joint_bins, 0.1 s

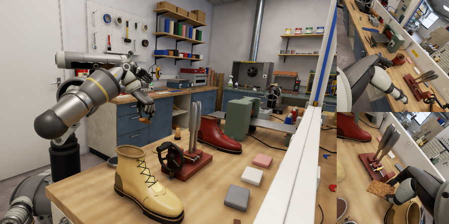R joints 17 82 46 132 79 -102 55, 493 -386 230, -3 5 -100, 93 -38 -5, 15, tips 12 19 104, 13 55 105, 5 38 53, -9 36 47, -18 35 43. L joints 112 44 -33 144 -102 95 -33, 490 47 364, 22 -89 -39, -89 -35 30, 81, tips 13 10 103, 18 -89 104, 3 -89 105, -11 -90 102, -24 -88 86. Torso joints 155. Camera 473 -1162 441, 14 96 -23, 99 -13 5

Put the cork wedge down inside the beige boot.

129 131 130 123 123 117 120 0 128 128 128 128 128 128 128 128 128 128 128 128 128 128 128 128 128 128 128 128 128 128 255 128 128 128 128 128 128 128 128 128 128 128 128 128 128 128 128
